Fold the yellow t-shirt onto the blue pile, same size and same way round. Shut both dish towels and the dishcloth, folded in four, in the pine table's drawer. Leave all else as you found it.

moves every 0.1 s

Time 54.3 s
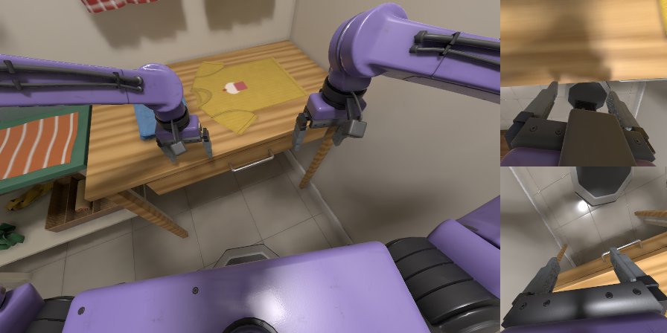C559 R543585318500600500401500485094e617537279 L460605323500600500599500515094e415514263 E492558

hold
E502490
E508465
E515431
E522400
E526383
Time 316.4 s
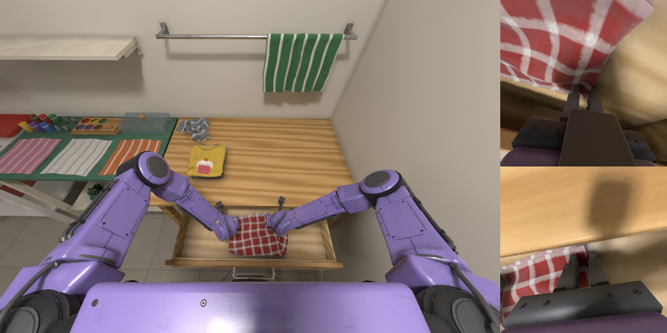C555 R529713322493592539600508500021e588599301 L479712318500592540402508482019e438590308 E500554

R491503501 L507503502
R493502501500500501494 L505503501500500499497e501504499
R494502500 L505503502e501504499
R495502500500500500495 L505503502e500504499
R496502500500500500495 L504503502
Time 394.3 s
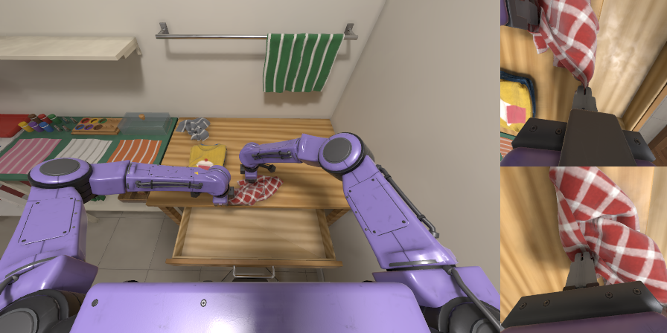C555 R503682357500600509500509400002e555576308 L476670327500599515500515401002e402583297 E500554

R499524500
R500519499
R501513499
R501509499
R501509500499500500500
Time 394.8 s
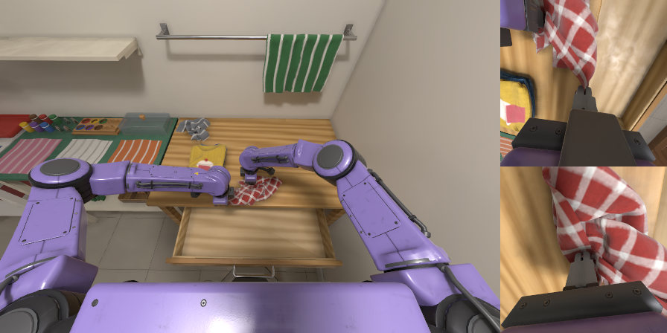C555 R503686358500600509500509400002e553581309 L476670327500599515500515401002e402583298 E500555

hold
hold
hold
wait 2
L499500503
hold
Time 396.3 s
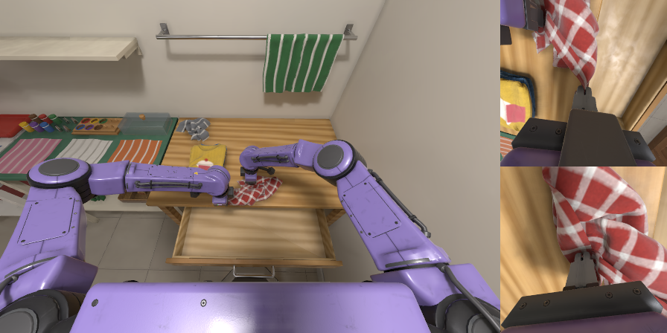C555 R503686358499600508500508400002e553581309 L476670327500599515500515401002e401583297 E500554

L488494491
L487493489
L486493488
L486494488
R501509499 L486494488e485498488
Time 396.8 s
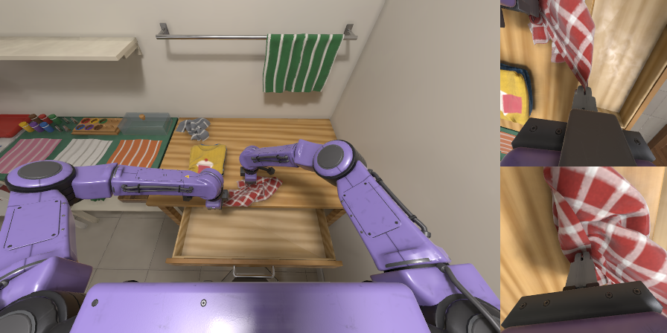C555 R503686358499600508499508400002e553581309 L471667322500599515500515401002e396581293 E500554

L488494489
L490494491
L494496494
hold
hold
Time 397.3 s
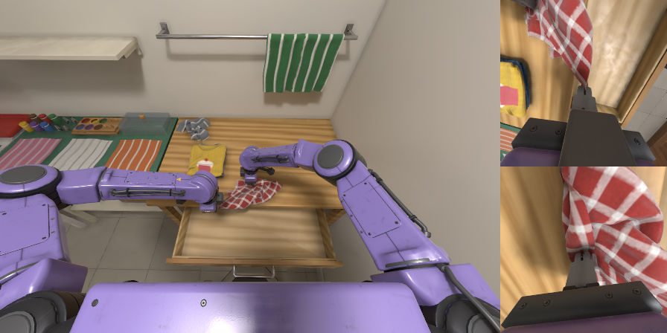C555 R503686358499600508499508400002e553581309 L468665319500599515500515401002e392580290 E500554

hold
hold
hold
L498500498
L496499496
L494497493
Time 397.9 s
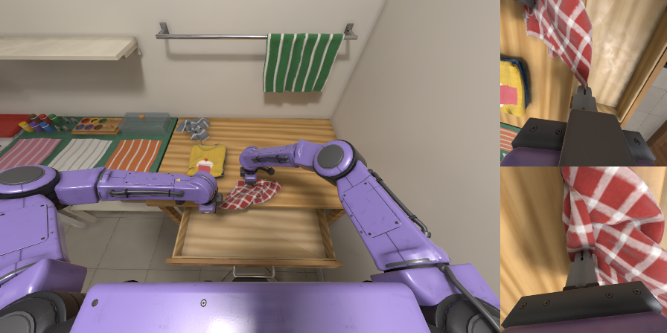C555 R503686357499600508499508400002e553581308 L467665318500599515500515401002e392580290 E500554

L493496491
L492495489
L491495488
L492496490
L494497492
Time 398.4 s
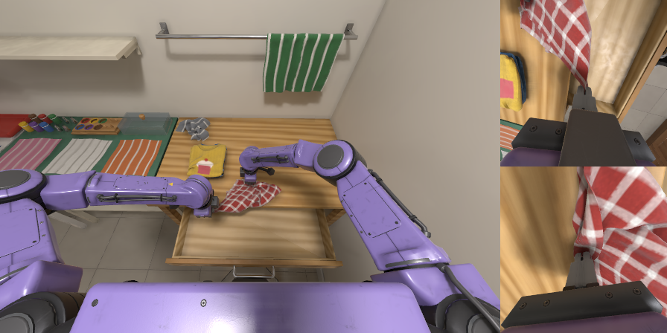C555 R502686357499600508500508400002e553581308 L464663313500599515500515401002e388578286 E500554

L496498495
hold
hold
hold
hold
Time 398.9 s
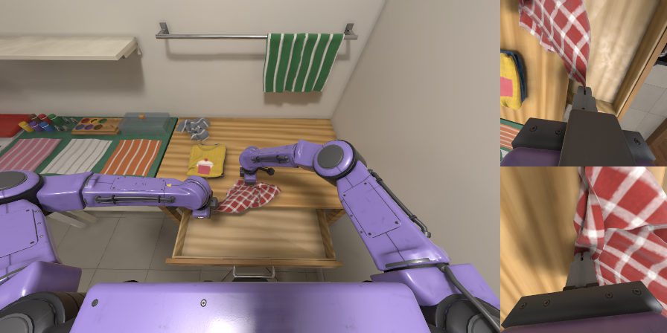C555 R502686357498600508500508400002e553581308 L463663313500599515500515401002e387578285 E500554

hold
R504505501
R505496500501500498500 L501499504
R507485498 L503497509
R511470495503500498500 L506494516500500500500
R514458490504500499500e522453502 L508492521502500500500e508498509
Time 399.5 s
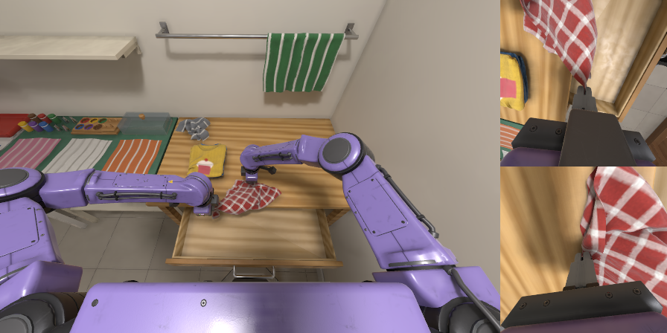C555 R505681356500600510500510400002e555576308 L465662315500599515500515401002e389577286 E500554

R521453483505500500500 L508489525503500500500e508499508
R529454477506500500500 L509487526504500500500
R536457472506500500500 L508484527505500500500
R541459469506500500500 L508482527506500500500
R543461467506500500500 L508479525506500500500
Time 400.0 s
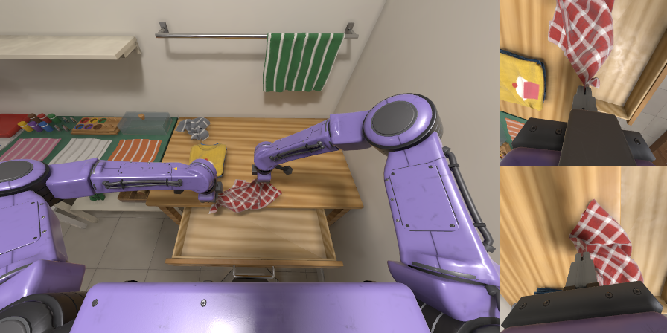C555 R517662346500598519500519402002e567552306 L468656326500598521500521402002e392575289 E500554

R543461467506500499500e531447475 L507477523506500500500
R540461469506500499500e529450472 L506475521506500500500
R535459472506500499500e528455469 L505473517505500500500e502491501
R525457478506500500500 L503471513506500500500
R516455484507500500500 L501469508506500500500
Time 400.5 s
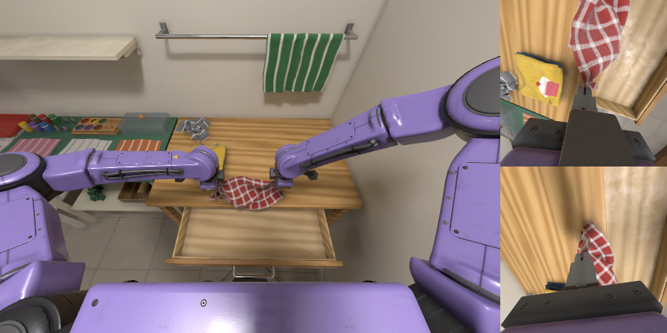C555 R531647335500596528500528404002e578532294 L470645333500596528500528404002e393572291 E500554

R509451490507500500500 L498463505507500500500
R504447494508500499500e515469465 L496456502507500500500
R502444496508500499500e516472464 L494449500508500500500
R501441497508500500500e517475462 L492443498508500500500
R500439498508500500500e517477461 L491438498508500500500
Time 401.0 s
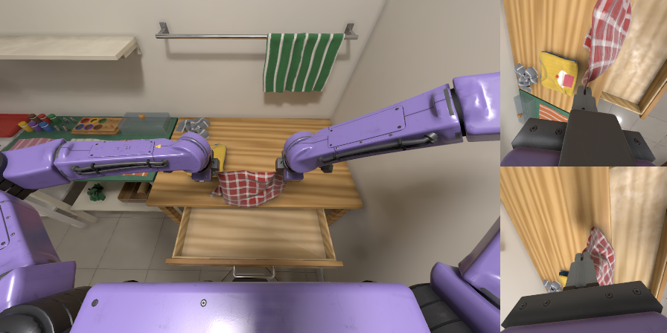C555 R533625333500592538500538408002e585519280 L468626334500592538500538408002e390564287 E500554

R500438498508500500500e518480461 L491436497508500500500
R500438498508500500500e519485462 L492434497508500500500
R500439499508500500500e527495469 L493435497508500500500
R500439498508500500500e534506478 L495437498508500501500
R501440498508500499500e538515487 L497439498508500501500
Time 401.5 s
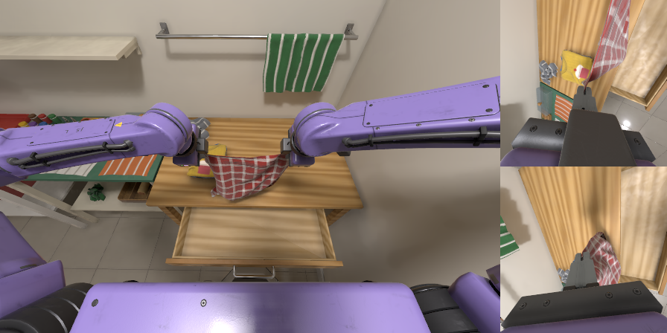C555 R533600332499588548500548412002e595515266 L465600333500587549500549413002e386555279 E500555

R502440499508500499500e536519493 L499440498507500501500
R502440499508501500500e532521497 L499440498507500500500
R501440499508501500500e527520500 L499440498508500500500
R501441498508501500500e521518501 L499442498508500500500
R501450499507500500500e513512500 L499450498507500500500
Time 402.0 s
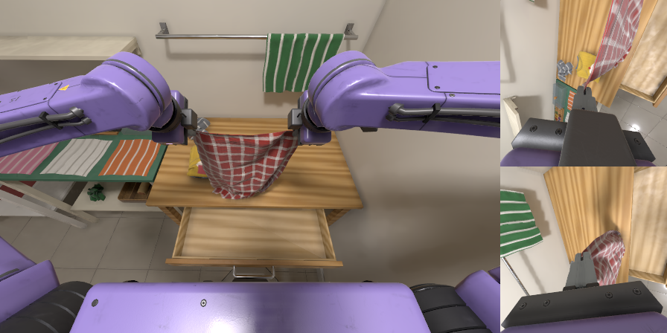C555 R533576331500582557500557418002e608522264 L464576332500581558500558419002e386546274 E500554

R501462499506500500500e508508500 L500462499505500500500
R501477500e504504501 L500477499
hold
hold
hold
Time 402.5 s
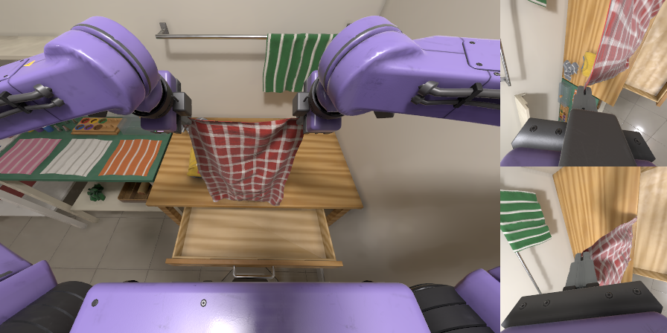C555 R533568331500580560500560420002e610524264 L464568332500580560500560420002e386543273 E500554

hold
hold
hold
hold
L500500499
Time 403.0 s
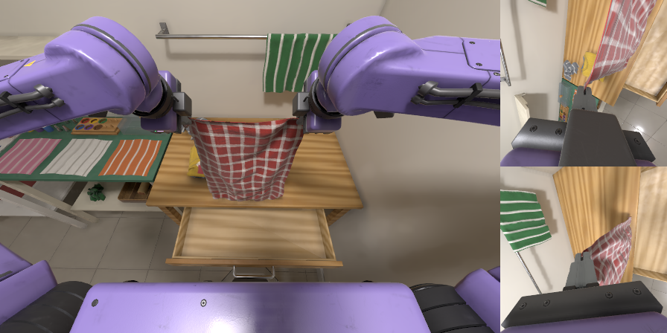C555 R533568331500580560500560420002e610524264 L464568332500580560500560420002e386543273 E500554

hold
L500499499
hold
hold
hold
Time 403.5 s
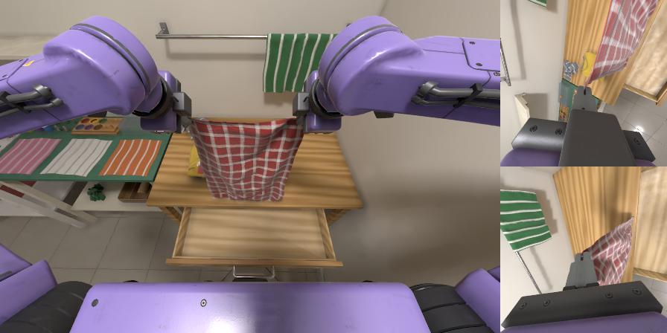C555 R533568331500580561500561420002e610524264 L464568331500580560500560420002e386543273 E500554

hold
hold
hold
hold
hold
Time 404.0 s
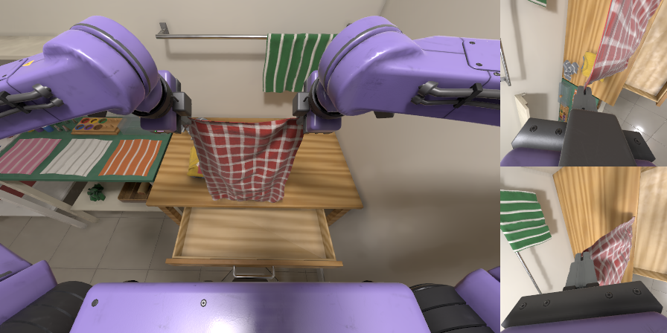C555 R533568331500580560500560420002e610524264 L464568331500580560500560420002e386543273 E500554

hold
hold
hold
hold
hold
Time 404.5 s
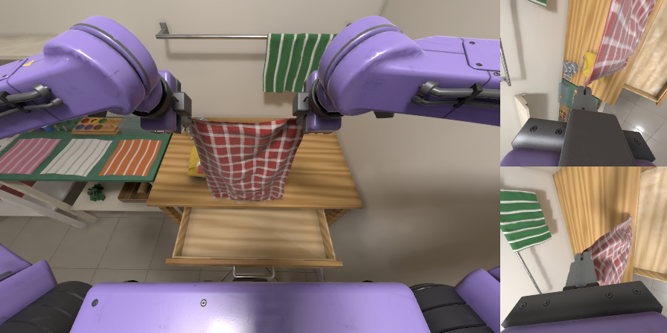C555 R533568331500580560500560420002e610524264 L464568331500580560500560420002e386543273 E500554

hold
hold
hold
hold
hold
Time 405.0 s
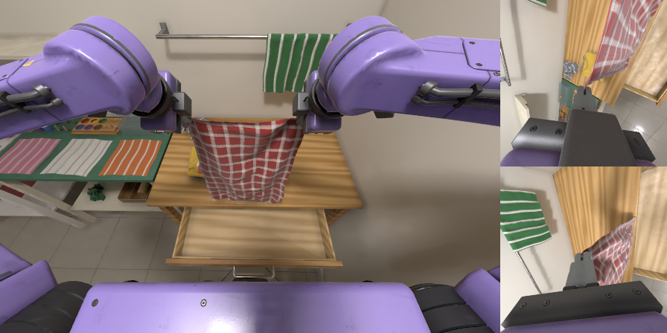C555 R533568331500580560500560420002e610524264 L464568331500580560500560420002e386543273 E500554

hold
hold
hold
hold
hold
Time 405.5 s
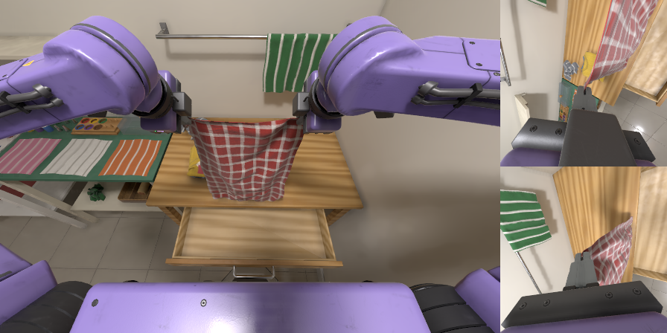C555 R533568331500580560500560420002e610524264 L464568331500580560500560420002e386543273 E500554

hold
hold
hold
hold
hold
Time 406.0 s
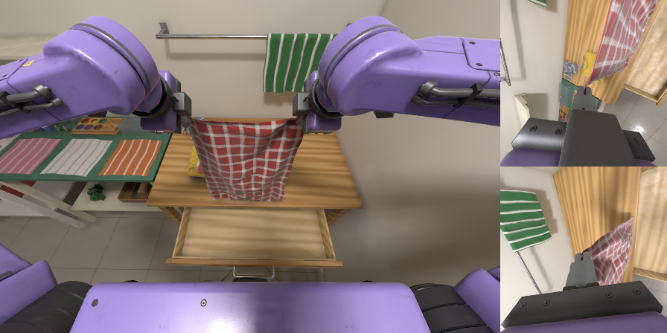C555 R533568331500580560500560420002e610524264 L464568331500580560500560420002e386543273 E500554

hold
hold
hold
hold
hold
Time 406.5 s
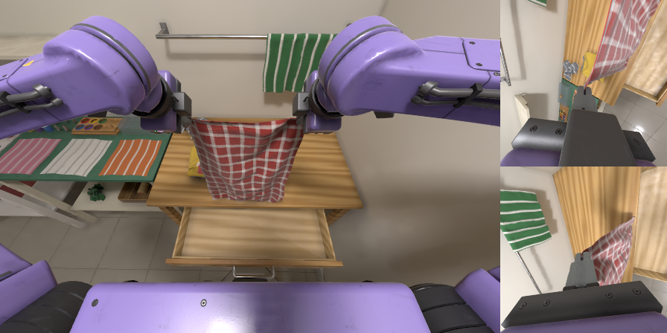C555 R533568331500580560500560420002e610524264 L464568331500580560500560420002e386543273 E500554

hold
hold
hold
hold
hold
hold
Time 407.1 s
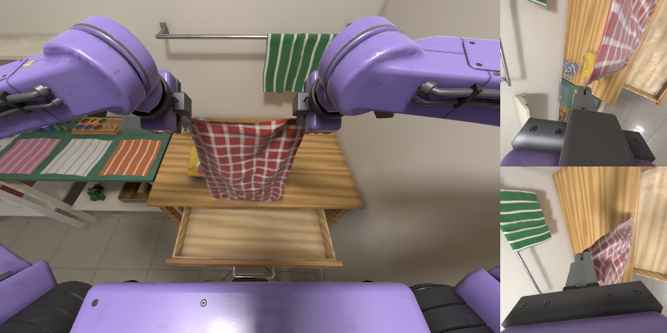C555 R533568331500580560500560420002e610524264 L464568331500580560500560420002e386543273 E500554

R500498499497500500500 L500499499497500500500
R501497498493500500500 L501497498493500500500
R501495497488500500500 L502496496488500500500
R502495496484500500500 L503495495484500500500
R504495495482500500500 L505495495482500500500e514490509
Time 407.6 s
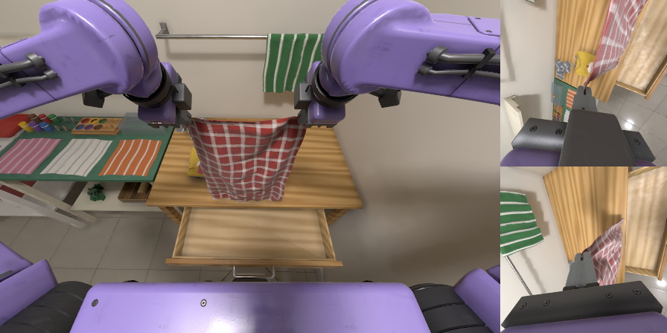C555 R534567330500587549500549413002e609524265 L465567330500587549500549413002e388540274 E500554

R505496494481500500500 L506495494481500500500
R507497493481500500500 L507496493481500500500
R508497493480500500500 L508497493481500500500
R510498492480500500500 L509498492480500500500
R511499491480500500500 L511499491480500500500
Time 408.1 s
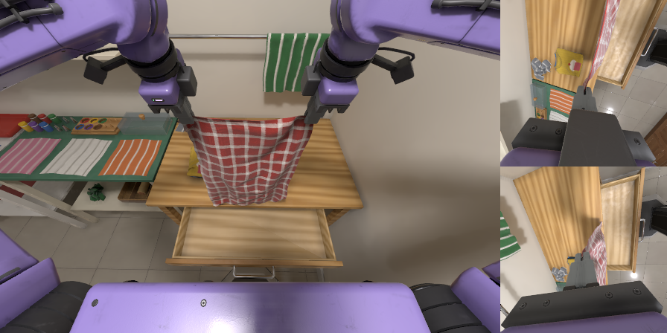C555 R537565328500597524500524403002e606522267 L468565327500597524500524403002e395535277 E500554

R515500489481500500500 L515500489480500500500
R519501486480500500500e502503503 L520501486481500500500
R526502482480500500500 L526501482481500500500
R531503479481500500500 L531502479481500500500e528490514
R531503480484500500500 L530502480484500500500
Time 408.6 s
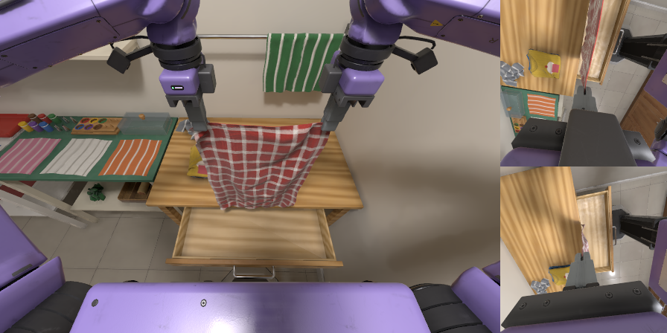C555 R546566321499600497500497400002e607523267 L477566321500600497500497400002e405530281 E500554

R526503483487500499500 L525503483487500500500
R516502489 L516502489
hold
hold
R499499500499500500500
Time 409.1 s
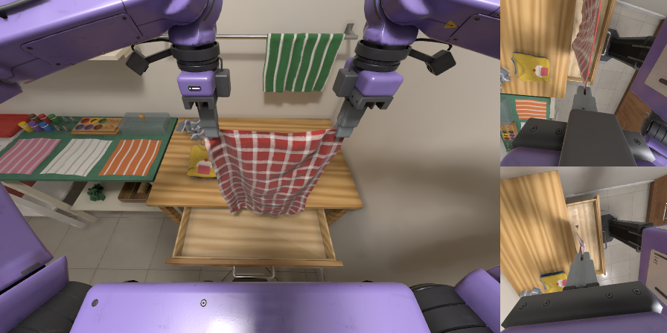C555 R551567318500599488500488401002e610524265 L482567317500599488500488401002e410528284 E500554

hold
hold
hold
hold
R499500499e498496497
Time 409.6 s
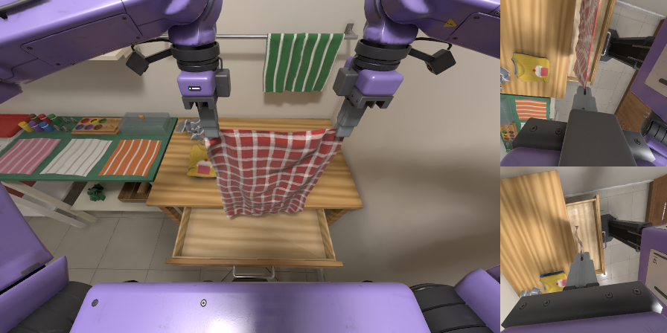C555 R551566318500599488500488401002e609524265 L482567317500599488500488401002e410528284 E500554

Re493489491
Re487482485
Re483477481
Re482478481
hold
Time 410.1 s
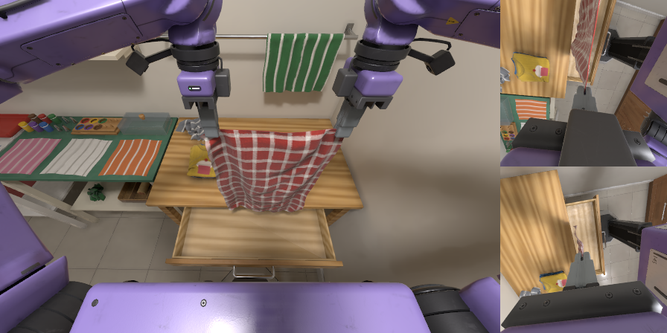C555 R551567318500599488500488401002e605518260 L482567318500599488500488401002e410528284 E500554

hold
hold
hold
hold
R500500500
